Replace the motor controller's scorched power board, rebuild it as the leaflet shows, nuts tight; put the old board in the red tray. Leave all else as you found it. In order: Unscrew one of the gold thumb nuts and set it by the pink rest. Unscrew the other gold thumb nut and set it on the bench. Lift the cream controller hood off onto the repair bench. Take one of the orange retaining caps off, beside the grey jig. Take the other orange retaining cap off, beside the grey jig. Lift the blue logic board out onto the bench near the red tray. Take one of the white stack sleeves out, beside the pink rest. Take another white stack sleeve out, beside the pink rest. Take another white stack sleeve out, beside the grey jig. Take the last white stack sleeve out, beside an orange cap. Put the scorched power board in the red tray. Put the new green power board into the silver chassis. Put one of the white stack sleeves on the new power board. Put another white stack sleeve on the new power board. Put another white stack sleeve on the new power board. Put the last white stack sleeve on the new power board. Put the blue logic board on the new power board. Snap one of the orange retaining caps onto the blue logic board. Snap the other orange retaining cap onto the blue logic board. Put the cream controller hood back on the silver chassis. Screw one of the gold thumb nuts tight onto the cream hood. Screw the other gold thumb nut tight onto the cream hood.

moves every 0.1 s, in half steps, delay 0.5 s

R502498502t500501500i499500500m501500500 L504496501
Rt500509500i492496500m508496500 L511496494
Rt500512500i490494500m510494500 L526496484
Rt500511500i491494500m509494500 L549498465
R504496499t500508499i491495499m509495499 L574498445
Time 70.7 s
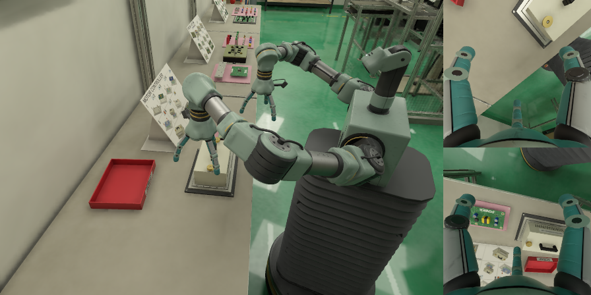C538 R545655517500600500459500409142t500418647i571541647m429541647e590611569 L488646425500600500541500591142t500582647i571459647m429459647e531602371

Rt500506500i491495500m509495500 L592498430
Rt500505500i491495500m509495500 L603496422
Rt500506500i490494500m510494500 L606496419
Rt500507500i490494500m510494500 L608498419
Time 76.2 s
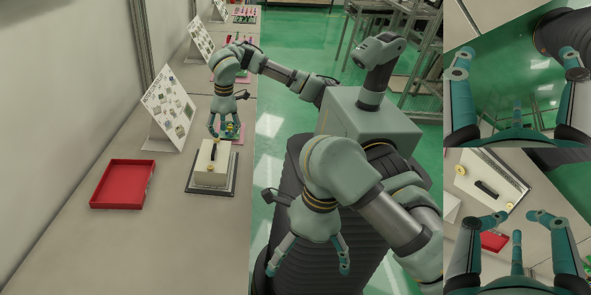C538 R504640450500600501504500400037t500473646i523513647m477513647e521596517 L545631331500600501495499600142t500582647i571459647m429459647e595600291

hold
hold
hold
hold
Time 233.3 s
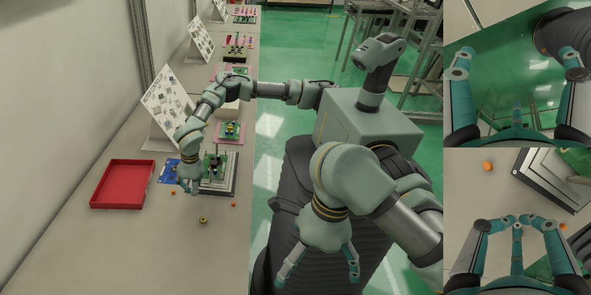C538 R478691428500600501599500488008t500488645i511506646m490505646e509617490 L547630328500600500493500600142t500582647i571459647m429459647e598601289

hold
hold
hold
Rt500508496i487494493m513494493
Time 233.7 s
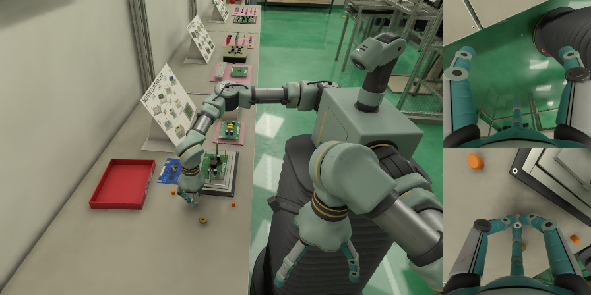C538 R477702428500600500599500488008t500488645i511506646m490505646e509624489 L547630328500600500493500600142t500582647i571459647m429459647e598601289

Rt500503499i495498498m504498498
Rt500499500i501500500m499500500
Rt500498500i502501500m498501500
Rt500497500i503502500m498501500
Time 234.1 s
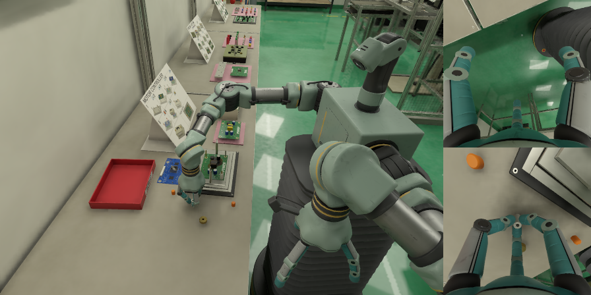C538 R477702428500600500599500488008t500488645i511506646m490505646e509624489 L547630328500600500493500600142t500582647i571459647m429459647e598601289

Rt500496500i503502500m497502500
Rt500494500i505503500m494504500
hold
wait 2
Rt500499501
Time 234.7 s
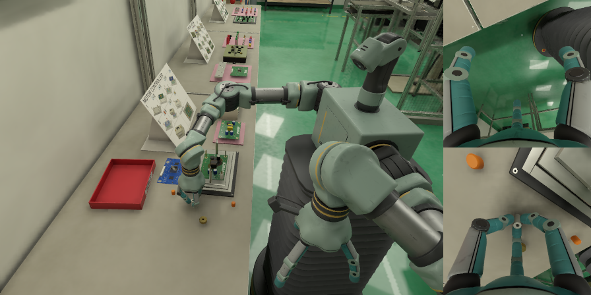C538 R477702428500600500599500488014t500485646i514507646m488506646e509624489 L547630328500600500493500600142t500582647i571459647m429459647e598601289

hold
R502494502
R502484502
R502470502
R502440502
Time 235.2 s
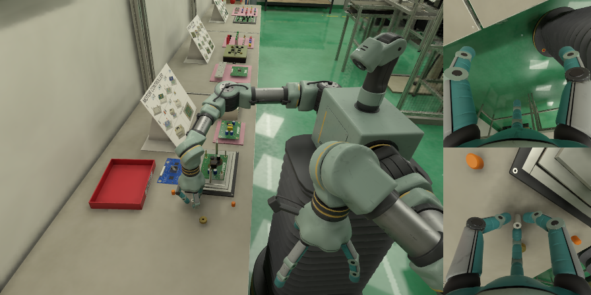C538 R477702428500600500599500488026t500479646i518510646m482510646e509624489 L547630328500600500493500600142t500582647i571459647m429459647e598601289

R503412504
R508386509
R517376519
R542392546
R565418572
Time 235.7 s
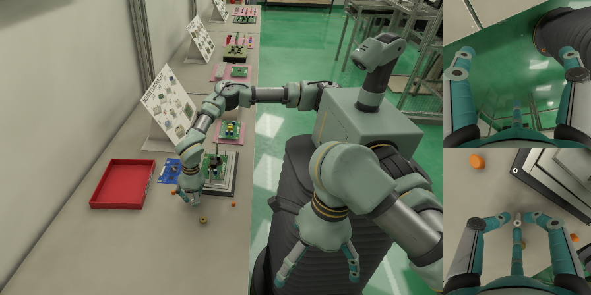C538 R477700428500600500599500488026t500479647i518510646m482510646e509623489 L547630328500600500493500600142t500582647i571459647m429459647e598601289

R585446593
R592458602
R595468606
R592480602
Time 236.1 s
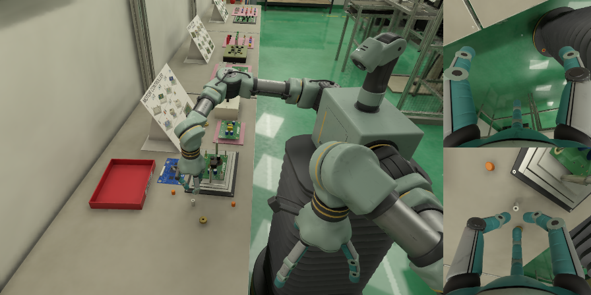C538 R479681430499600500599501488026t500479647i518510646m482510646e510612491 L547630328500600500493500600142t500582647i571459647m429459647e598601289

R572522581
R550564555
R527584528
R512574512
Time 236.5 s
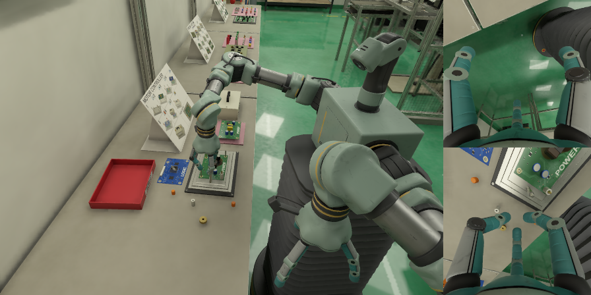C538 R492672444499600500599501488026t500479647i518510646m482510646e514603508 L547630328500600500493500600142t500582647i571459647m429459647e598601289

R505544503
R502520502
hold
hold
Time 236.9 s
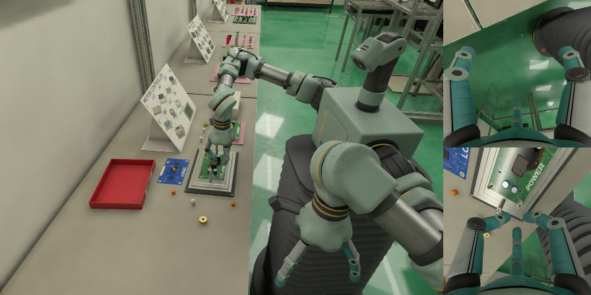C538 R504676457499600500599501488026t500479647i518510646m482510646e520604524 L548630328500600500493500600142t500582647i571459647m429459647e598601289

hold
hold
hold
hold
